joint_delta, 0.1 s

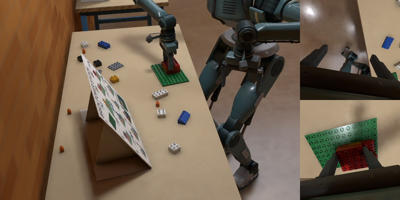R joints 83 39 -107 127 -108 76 109, 315 -120 47, 1 0 -100, -32 -95 0, 63. L joints 122 81 -117 116 -84 92 -114, 370 379 199, 0 1 -100, 51 -86 0, 110. Torso joints 333. Base. Camera 1271 1176 977, -45 -69 -58, -82 57 -4

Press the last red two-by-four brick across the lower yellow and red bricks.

R485499491489483486498492 L500496500496502500500500 T499 B500500500
